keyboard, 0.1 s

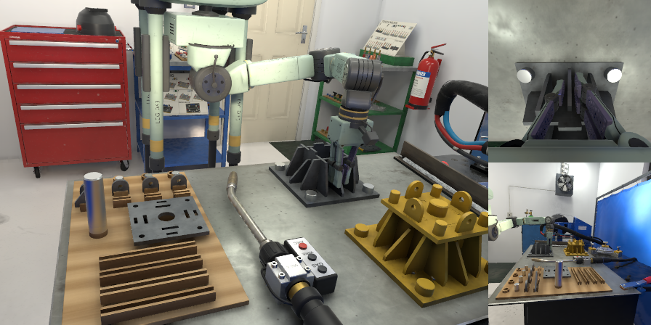R 263 371 792, 0 100 -1, -94 -1 -35, 17. Base. Camera 432, 3 40 91, 100 -8 0

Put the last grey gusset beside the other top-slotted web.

> r20
